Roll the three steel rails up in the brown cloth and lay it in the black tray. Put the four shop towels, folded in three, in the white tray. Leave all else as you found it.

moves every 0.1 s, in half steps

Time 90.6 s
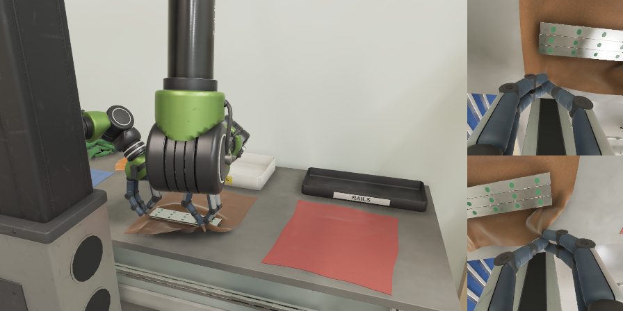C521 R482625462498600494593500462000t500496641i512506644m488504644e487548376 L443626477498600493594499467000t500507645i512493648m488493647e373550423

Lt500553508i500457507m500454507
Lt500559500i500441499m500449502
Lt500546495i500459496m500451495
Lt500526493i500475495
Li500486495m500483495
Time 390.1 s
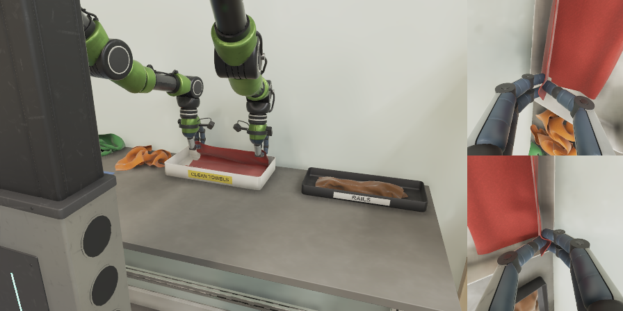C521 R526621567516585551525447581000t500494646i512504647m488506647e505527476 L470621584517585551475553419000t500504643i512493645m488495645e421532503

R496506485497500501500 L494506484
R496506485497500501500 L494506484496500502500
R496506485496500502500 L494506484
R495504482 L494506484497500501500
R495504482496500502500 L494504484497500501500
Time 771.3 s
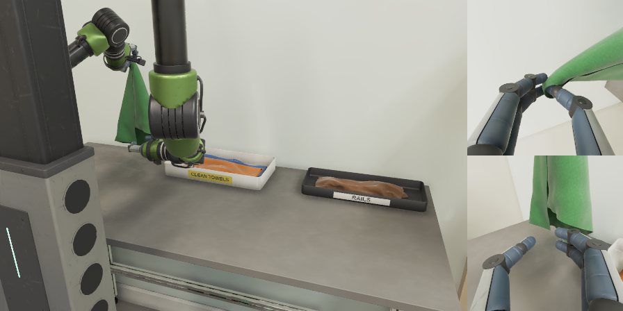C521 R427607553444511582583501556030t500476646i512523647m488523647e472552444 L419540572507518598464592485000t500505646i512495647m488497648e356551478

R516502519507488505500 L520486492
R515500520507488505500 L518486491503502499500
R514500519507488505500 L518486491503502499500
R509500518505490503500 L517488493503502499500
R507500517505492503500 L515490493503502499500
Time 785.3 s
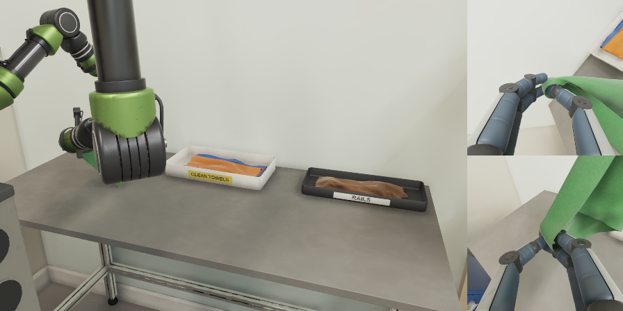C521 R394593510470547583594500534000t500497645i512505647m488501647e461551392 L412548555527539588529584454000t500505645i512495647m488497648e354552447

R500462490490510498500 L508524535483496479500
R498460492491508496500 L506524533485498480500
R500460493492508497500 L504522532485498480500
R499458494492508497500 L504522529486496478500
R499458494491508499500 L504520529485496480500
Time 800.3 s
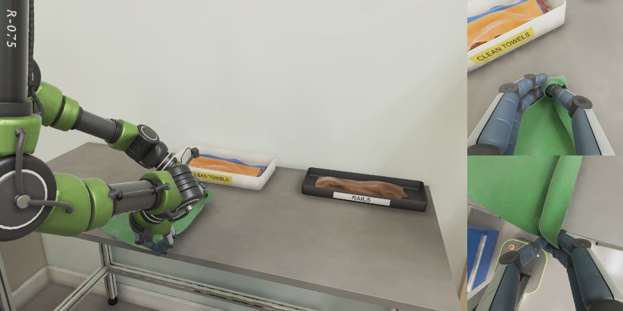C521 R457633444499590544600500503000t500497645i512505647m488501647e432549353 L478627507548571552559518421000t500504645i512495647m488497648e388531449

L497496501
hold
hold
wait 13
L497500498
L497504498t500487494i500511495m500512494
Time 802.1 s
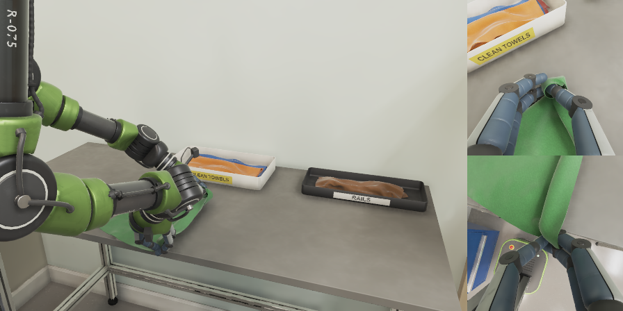C521 R457632444499590544600500503000t500497645i512505647m488501647e432549353 L478627507548571552559518421000t500504645i512495647m488497648e388531449

Lt500497498i500503498m500502497
L498504499t500502500i500499499m500498498
L497504498t500510500i500492499m500490499
Lt500512501i500491500m500490499
L497500498
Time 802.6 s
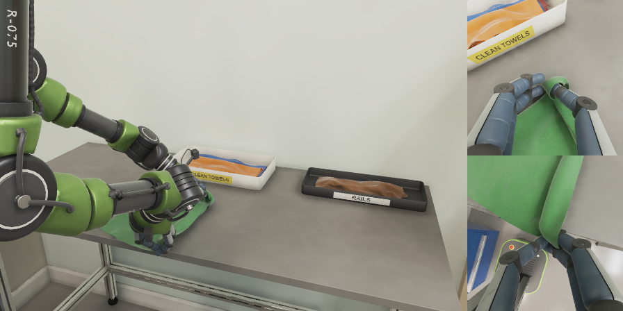C521 R457632444499590544600500503000t500497645i512505647m488501647e432549353 L478629507548571552559518421006t500512645i512489646m488489646e391528451

Lt500503500i500497500m500497500
hold
Lt500501500i500499500m500499500
Lt500501500
L497498498t500502500i500497500m500498500
L498498496
Lt500504500i500496500m500496500
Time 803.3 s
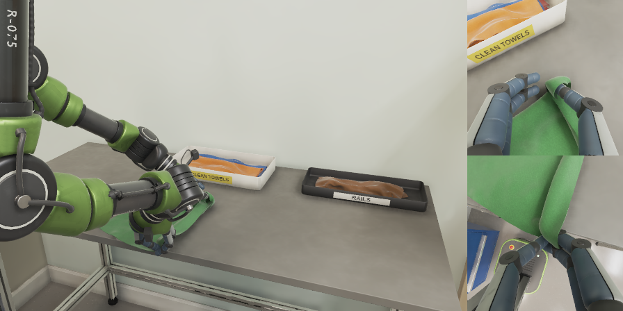C521 R457632444499590544600500503000t500497645i512505647m488501647e432549353 L478629507548571552559518421017t500518646i512483646m488484646e391528451

L497496493t500503500
L496494492t500504500i500496500m500496500
L495492489t500503500m500497500
L494488488t500504500i500496500m500496500
L495484487
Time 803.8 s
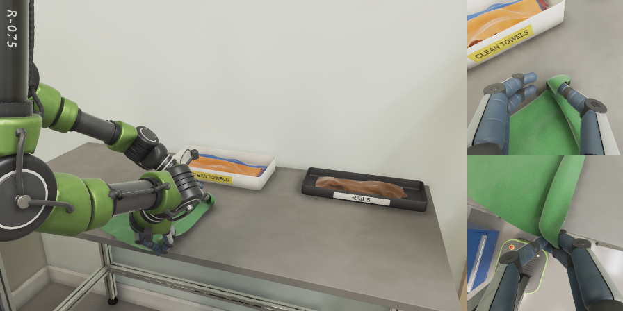C521 R457632444499590544600500503000t500497645i512505647m488501647e432549353 L478628506548571552559518421028t500523646i512478647m488478646e388532448

L494482484t500504500i500496500m500496500
L495480482i500496500m500496500
L494480481t500503500
L494478481502502501500
L494476481502504504500i500499500m500499500
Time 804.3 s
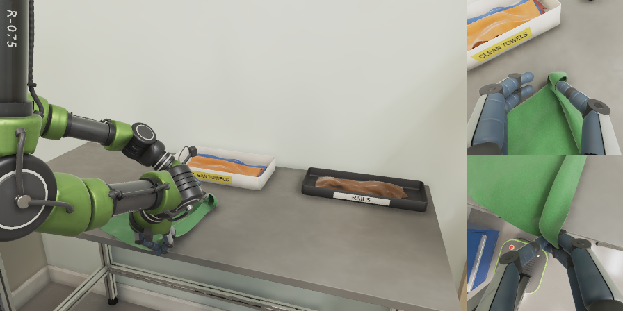C521 R457632444499590544600500503000t500497645i512505647m488501647e432549353 L477625502547571552559519421036t500527646i512474647m488474646e381538442

L491472482502504504500t500501500i500499500m500499500
L489470480502504504500t500501500i500499500m500499500
L489466480504504505500
L488466479504506505500t500501500i500499500m500499500
L486466478503506507500i500499500m500499500
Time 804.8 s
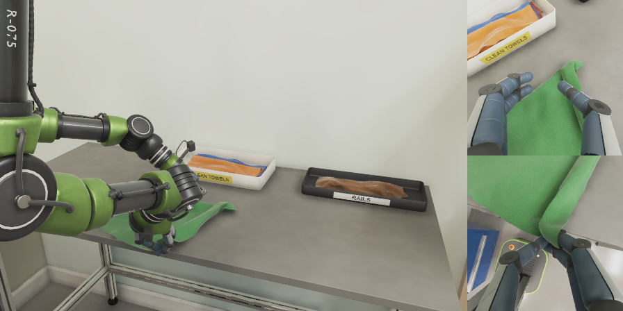C521 R457632444499590544600500503000t500497645i512505647m488501647e432549353 L476619499547572552555522420039t500529646i512473647m488473646e376542437

L486468478503506507500
L482472477504508508500
L479474478505510511500
L470476479505512513500
L464476482507514515500
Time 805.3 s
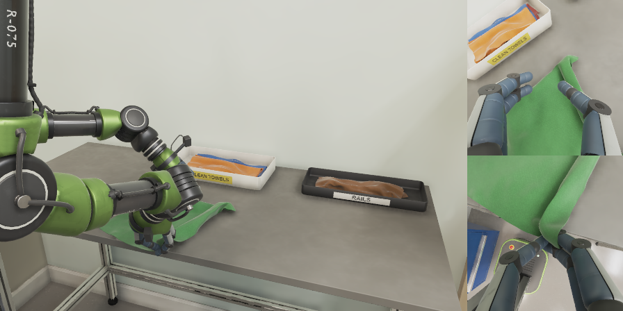C521 R457632444499590544600500503000t500497645i512505647m488501647e432549353 L472614495545573551549528417039t500529646i512472647m488472646e371545432

L454476482507514515500
L448478483507514515500
L445478484507514515500
L443480484507514515500
L440482485507514517500
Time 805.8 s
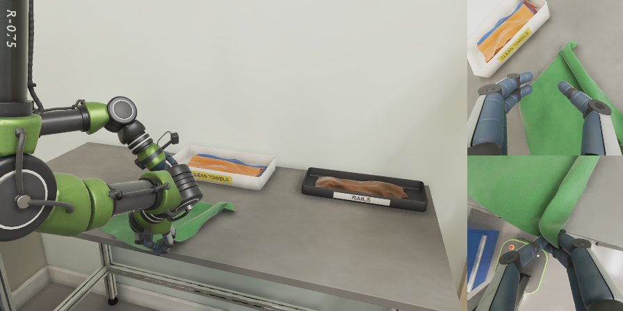C521 R457632444499590544600500503000t500497645i512505647m488501647e432549353 L463610492543575550539535415039t500529646i512472647m488472646e364548428

R498500499 L439484487507514517500
L440488488506514516500
L445492488507514515500
L449494489509516516500
L451498490509516518500
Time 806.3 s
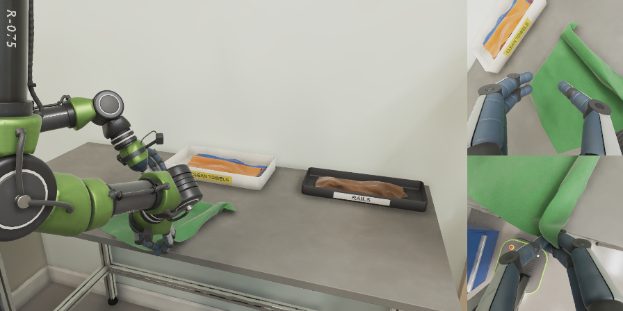C521 R457633444499590544600500503000t500497645i512505647m488501647e432549353 L451608490540577550525543413039t500529646i512472647m488472646e358550424

L452500489508516520500
L454502490508518520500
L454506490508518520500
L454508490509518518500
L454510490509518518500
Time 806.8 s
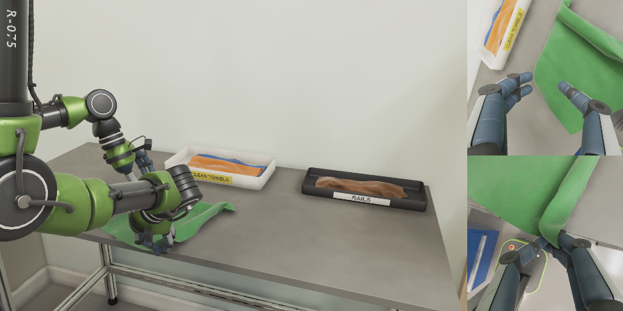C521 R457633444499590544600500503000t500497645i512505647m488501647e432549353 L443609488536579550508550414039t500529646i512472647m488472646e354551422

L454512490509518518500
L455514491508518520500
L455516491508518520500
L457518492508518520500
L455522491509518518500
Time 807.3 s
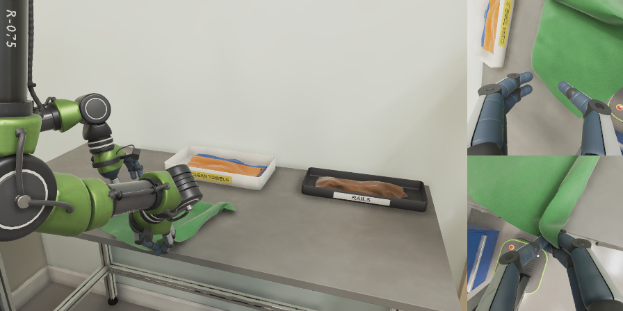C521 R457633444499590544600500503000t500497645i512505647m488501647e432549353 L434612486531581550491555417039t500529646i512472647m488472646e351552419

L455524491509516518500
L457526492509516518500
L457528492508518520500
L459530493508518520500
L459532493508518520500
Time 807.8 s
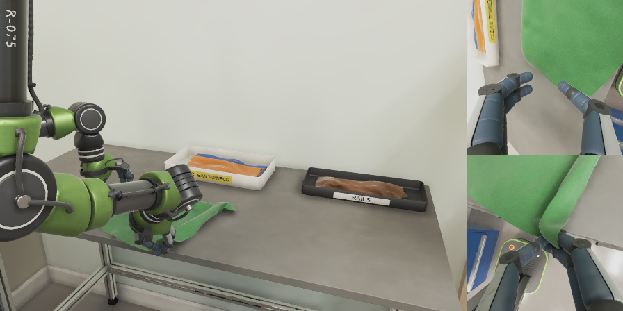C521 R457633444499590544600500503000t500497645i512505647m488501647e432549353 L426618485527582551474557422039t500529646i512472647m488472646e349552417

L460532494509516518500
L471524497507512515500
hold
L492506497
hold
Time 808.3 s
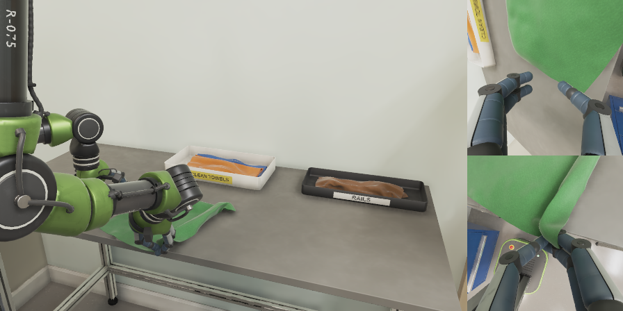C521 R457633444499590544600500503000t500497645i512505647m488501647e432549353 L422622485524582552465557426039t500529646i512472647m488472646e347552416

hold
hold
hold
L498498499
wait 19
L501508498
L504516501
L509524501
L510530500
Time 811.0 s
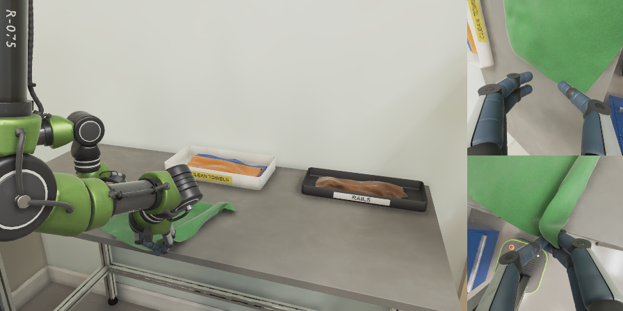C521 R457633444499590544600500503000t500497645i512505647m488501647e432549353 L422624485524582552465557426039t500529646i512472647m488472646e348552416

L512532501499502497500
L512532501
L512530501
L509526501
L507518500
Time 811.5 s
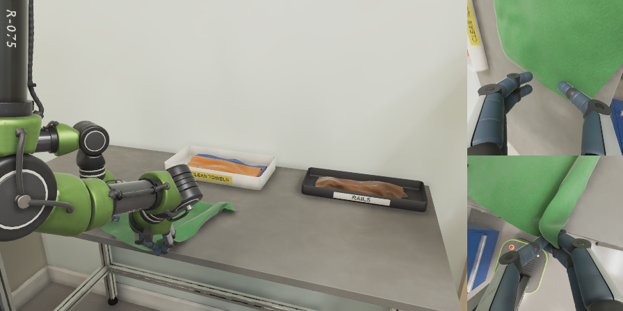C521 R457633444499590544600500503000t500497645i512505647m488501647e432549353 L425630485525582552465557426039t500529646i512472647m488472646e351552418

L503510499
hold
hold
hold
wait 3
L498502499
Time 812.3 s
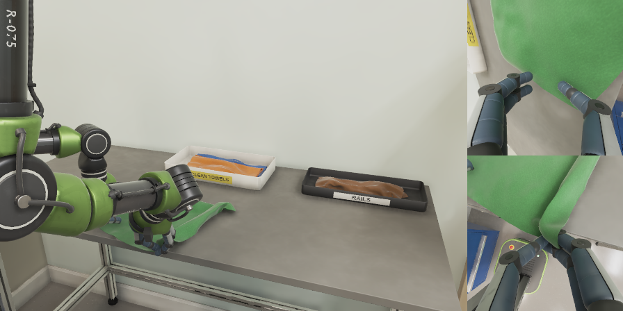C521 R457633444499590544600500503000t500497645i512505647m488501647e432549353 L425631486525582551465557426039t500529646i512472647m488472646e352552419

hold
L498504499
L499504497
L499506497
L498506496
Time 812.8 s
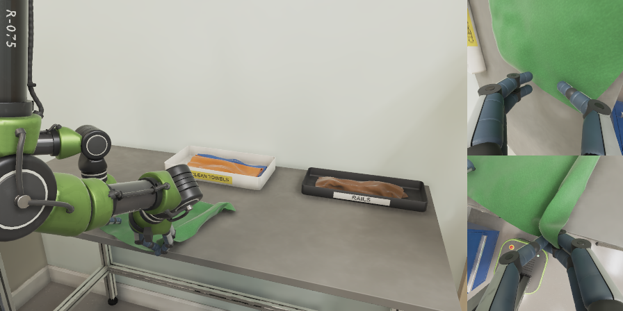C521 R457633444499590544600500503000t500497645i512505647m488501647e432549353 L425632486525582551465557426038t500527645i512472647m488472646e352551419

L493504495t500502500
L489504492
L485502490
L482502487t500504501
L480502486t500505501
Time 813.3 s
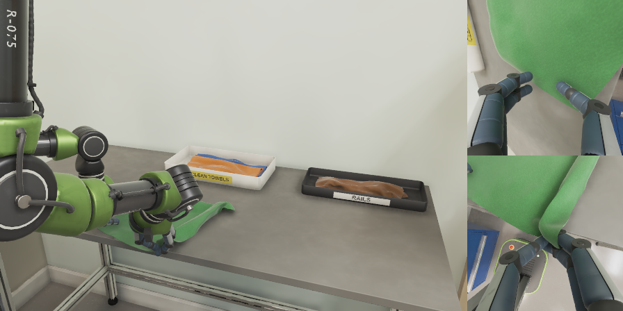C521 R457633444499590544600500503000t500497645i512505647m488501647e432549353 L423632484526582551465557426037t500526645i512472647m488472646e350552418

L480502486t500506501
L480504486
L479504488t500507501
L479504488t500507502
L479502488t500508502
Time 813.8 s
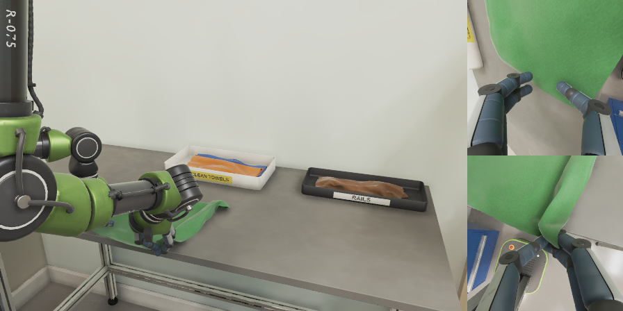C521 R457633444499590544600500503000t500497645i512505647m488501647e432549353 L420632482526582552465558426037t500527645i512472647m488472646e347552416

L480502486
L479504485t500508502
L479504485t500508501
L479504485t500509501
L479504488
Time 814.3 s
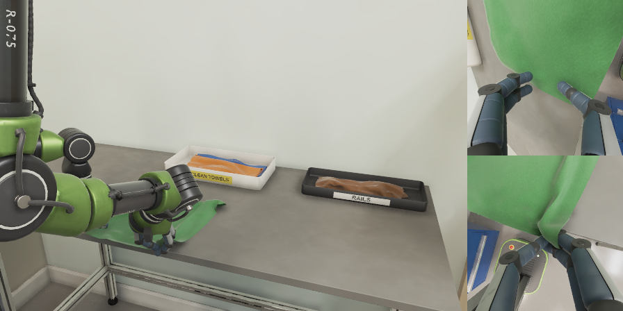C521 R457633444499590544600500503000t500497645i512505647m488501647e432549353 L417632480526582552465558426039t500528645i512472647m488472646e344552413

L479504488
L479504488t500509502
L479504488
L479504485
L480504486
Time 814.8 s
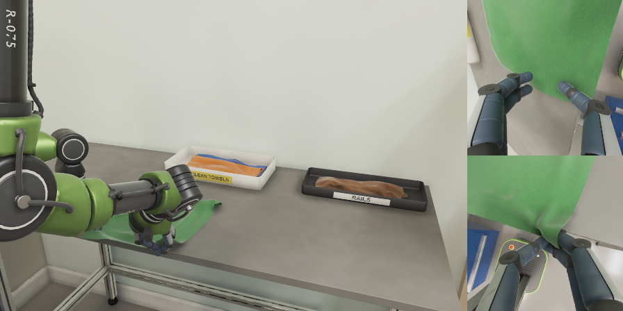C521 R457633444499590544600500503000t500497645i512505647m488501647e432549353 L414632478526582551465557426039t500529646i512472647m488472646e341552411

L484504489
hold
hold
Lt500508501
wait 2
R501502498
R502504497
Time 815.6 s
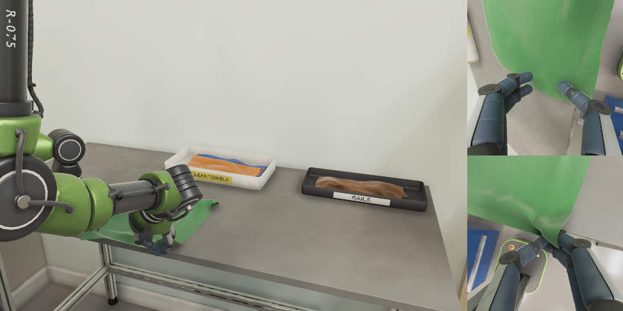C521 R457633444499590544600500503000t500497645i512505647m488501647e432549353 L413632477526582551465558426040t500529646i512472647m488472646e340552410

R504506498
R505506496
R507506497 Lt500508500
R507504497
R507504497
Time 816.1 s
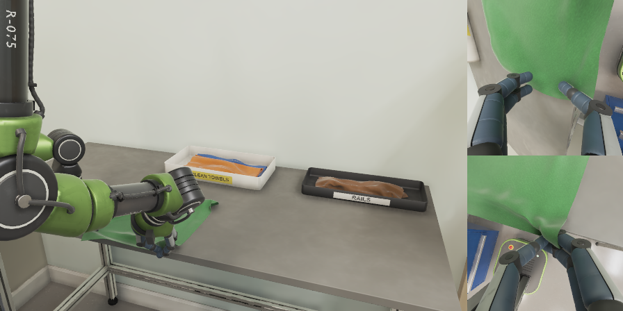C521 R458634444499590544600500503000t500497645i512505647m488501647e432549354 L413632477526582551465557426041t500530645i512472647m488472646e340552410

R508502496m500488494 Lt500507501
R506502495t500510495i500492496m500493496
R508502496t500502498i500497498m500500498
R508502496t500490500i500508500m500512500
R508502496t500496500i500502500m500505500 Lt500506502
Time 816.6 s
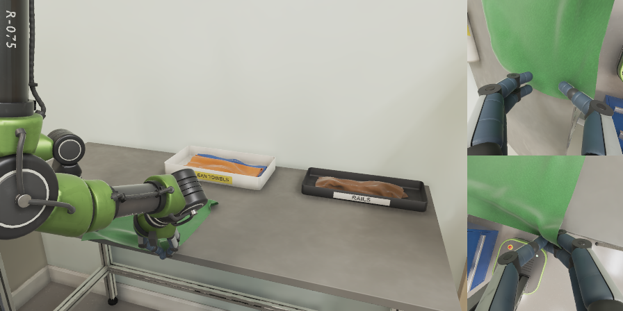C521 R460634443499590544600500503000t500494645i512506647m488504646e432550355 L413632477526582551465557426041t500530645i512472647m488472646e340552410

R508500496t500488500i500510500m500511500
R508500496t500495500i500504500m500504500
R509500497t500491500i500509500m500510500
R509500497t500497500i500504500m500505500 Lt500506501
R511500495t500494500i500506500m500507500
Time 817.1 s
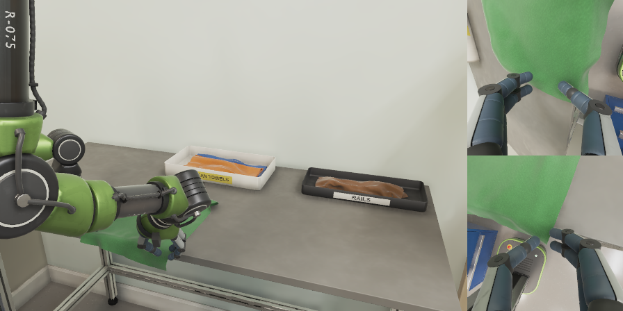C521 R462635442499590544600500503016t500482645i512516647m488516646e432550356 L413632477526582551465557426040t500529646i512472647m488472646e340552410

R511500495
R515498493t500496500i500504500m500504500
R516498491i500503500m500503500
R517496490
R518494488t500498500i500502500m500502500
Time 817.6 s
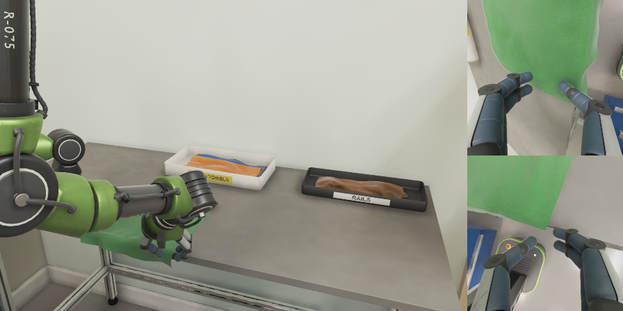C521 R464635441499590544600500503026t500478645i512521647m488521646e431550357 L413632477526582551465557426040t500529646i512472647m488472646e340552410

R516494487
R516494487t500498500i500502500m500502500
R511494488499498497500
R505494489500496493500t500498500i500502500m500502500
R501492488502490487500t500499500
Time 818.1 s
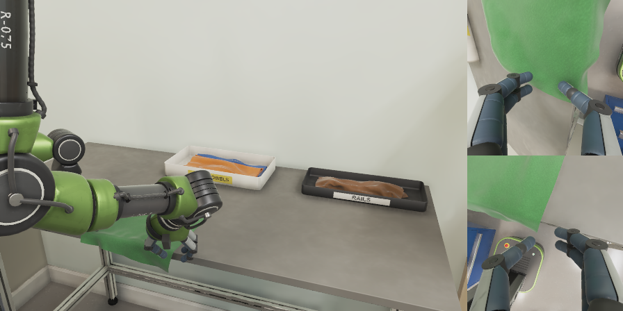C521 R467634439499590544600499503031t500475645i512523647m488523647e430550357 L413632477526582551465557426040t500529646i512472647m488472646e340552410

R496492488503484482500t500498500i500502500m500502500 Lt500505501
R495492487505480479500t500499500
R495492487505480475500t500498500i500502500m500502500
R495492487505480475500
R492492487505480475500t500498500i500502500m500502500
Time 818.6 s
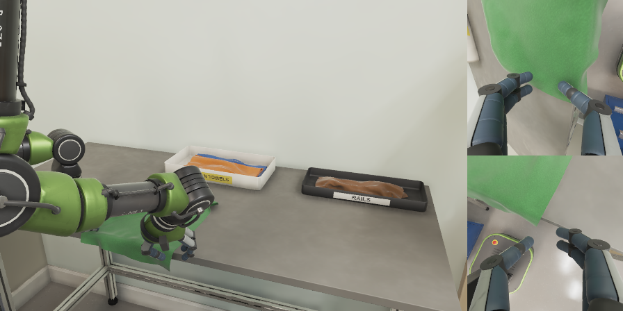C521 R467632437506588547598485515036t500473646i512526647m488526647e428548353 L413632477526582551465557426040t500529646i512472647m488472646e340552410

R493492485505480475500
R493492485507478473500t500498500i500502500m500502500
R493494485507478473500
R492494487507478473500t500498500i500502500m500502500
R492494487505480475500
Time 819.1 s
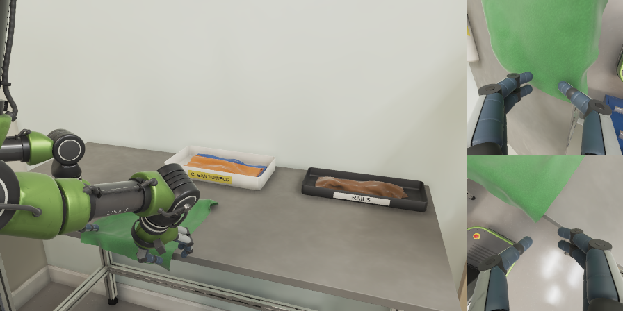C521 R466631434514584552591468527040t500471646i512528647m488528647e425546347 L413632477526582551465557426040t500529646i512472647m488472646e340552410

R494494488505480475500t500498500i500502500m500502500
R494496491504478473500
R496496492504478473500t500498500i500502500m500502500
R496498495507478473500
R495498497507478473500t500497500i500503500m500503500
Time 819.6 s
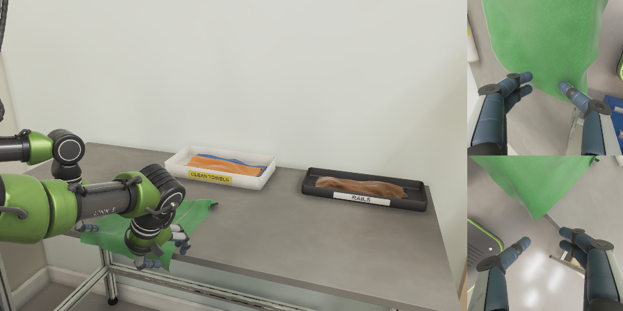C521 R465630433521579557579452538045t500468646i512530647m488530647e424544341 L413632477526582551465557426040t500529646i512472647m488472646e340552410

R493500500507478473500t500498500
R489500502507478473500t500497500i500503500m500503500
R485502504507478473500
R484502506507478473500t500497500i500503500m500503500 Lt500505500
R481502506504480473500t500498500
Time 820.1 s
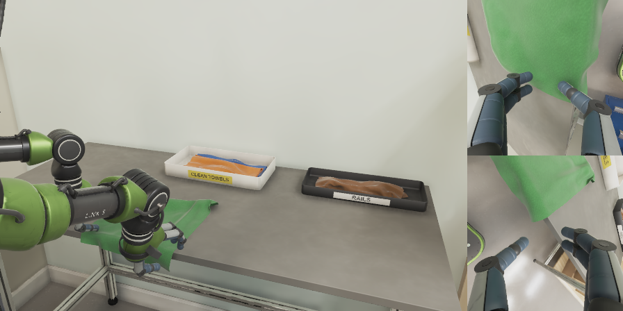C521 R463630433525572564563437546052t500465646i512534647m488534647e428542335 L413632477526582551465557426040t500529646i512472647m488472646e340552410

R480502508504480473500t500497500i500503500m500503500
R479500510507478473500t500498500 L497504501
R479502510507478473500t500497500i500503500m500503500
R480502508507478473500t500498500 Lt500505501
R482502509505480475500t500498500i500502500m500502500
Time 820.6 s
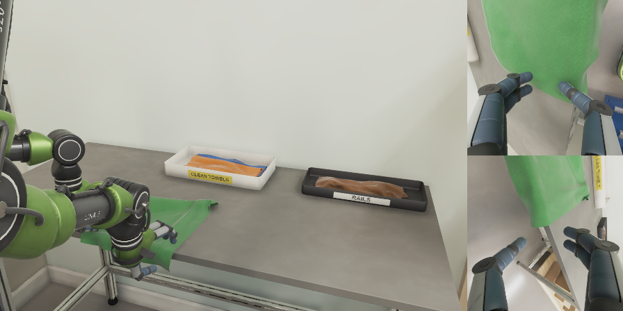C521 R460630435528565570544426551059t500461645i512537647m488537647e437541330 L413632477526582551465557426040t500529645i512472647m488472646e340552410

R483502510505482479500 Lt500505502
R485504511504486483500t500499500i500502500m500502500
R486506513503488485500t500499500
R487508515504490488500t500498500i500502500m500502500
R490510518504490488500
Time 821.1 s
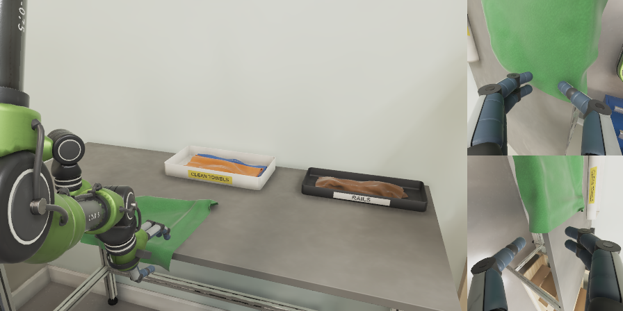C521 R457631437529560575529420553063t500460645i512539647m488539647e444542330 L413632477526582551465557426040t500529646i512472647m488472646e340552410

R491514520502490490500i500502500m500502500
R491516520502490487500t500499500
R491514520502490490500m500501500
R494510515501494491500
R496506509501496496500
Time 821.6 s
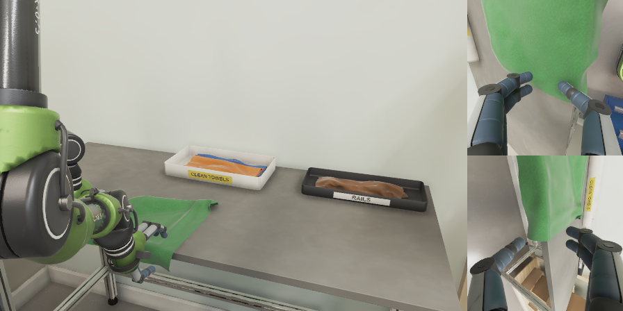C521 R456634441528556578520417553065t500458645i512541647m488541647e448543333 L413632477525582551465557426040t500529646i512472647m488472646e340552410

hold
hold
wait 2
R500498500 Lt500506501
R501502503
R503506509
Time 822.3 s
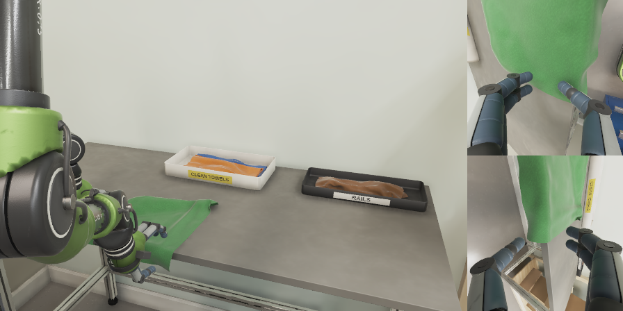C521 R455634442528556578519417553065t500458645i512541647m488541647e448544334 L413632477525582551465557426040t500529646i512472647m488472646e340552410

R506512516
R508516520
R507520522
R505522521 Lt500506500
R505524518
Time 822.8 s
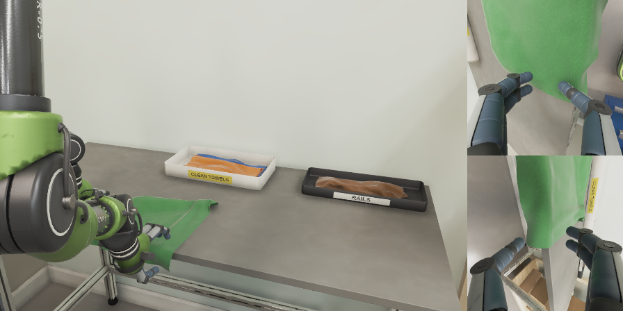C521 R457638445528556578519417553065t500458645i512541647m488541647e447545338 L413632477526582551465557426040t500529645i512472647m488472646e340552410

R504524515
R503524509
R501522506 Lt500505501
R501522503
R499520502 Lt500505502
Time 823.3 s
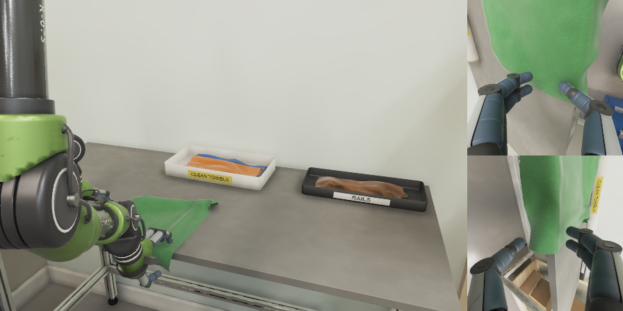C521 R457642447528556578519417553065t500458645i512541647m488541647e446547342 L413632477526582551465557426040t500530645i512472647m488472646e340552410

R499516502
hold
hold
Lt500505501
R500500500
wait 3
R500504500
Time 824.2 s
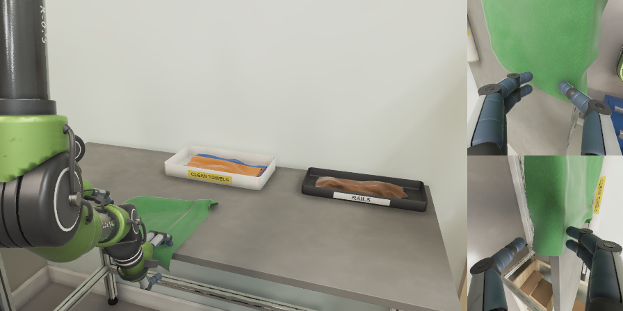C521 R457644447528556578519417553065t500458645i512541647m488541647e446548343 L413632477525582551465557426040t500529646i512472647m488472646e340552410

R500506500
R500506500
R498506499
R498506499
R499508502
